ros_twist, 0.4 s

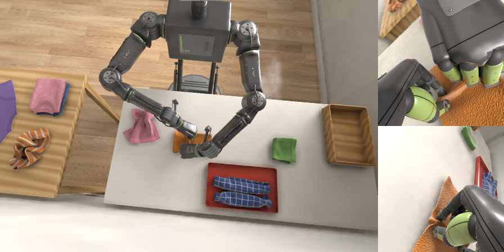R 468 9 20, 24 1 -97, 2 100 1, 0, tips 14 36 125, 16 54 126, 7 43 71, -10 40 63, -21 39 57. L 554 8 19, -1 0 -100, 2 100 0, 0, tips 15 -36 124, 16 -55 125, 6 -44 69, -10 -40 62, -21 -39 55. Base. Camera 751 34 1125, -29 -3 -96, -10 99 0

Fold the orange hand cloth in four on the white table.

right_twist: {linear: {x: 0.000, y: 0.000, z: 0.005}, angular: {x: 0.00, y: 0.00, z: 0.01}}
right_gripper: {position: 0.000}
right_thumb: {thumb_x: 0.000, thumb_y: 0.000, thumb_z: 0.000}
right_index: {index_x: 0.000, index_y: 0.000, index_z: 0.000}
right_middle: {middle_x: 0.000, middle_y: 0.000, middle_z: -0.012}
right_ring: {ring_x: 0.000, ring_y: 0.000, ring_z: -0.011}
right_little: {little_x: 0.002, little_y: 0.002, little_z: -0.006}
left_twist: {linear: {x: -0.001, y: 0.001, z: 0.006}, angular: {x: 0.00, y: 0.00, z: 0.00}}
left_gripper: {position: 0.000}
left_thumb: {thumb_x: 0.000, thumb_y: 0.000, thumb_z: 0.000}
left_index: {index_x: 0.000, index_y: 0.000, index_z: 0.000}
left_middle: {middle_x: 0.000, middle_y: 0.000, middle_z: -0.007}
left_ring: {ring_x: 0.000, ring_y: 0.000, ring_z: -0.004}
left_little: {little_x: -0.001, little_y: 0.001, little_z: -0.004}
cmd_vel: {linear: {x: 0.000, y: 0.000}, angular: {z: 0.000}}
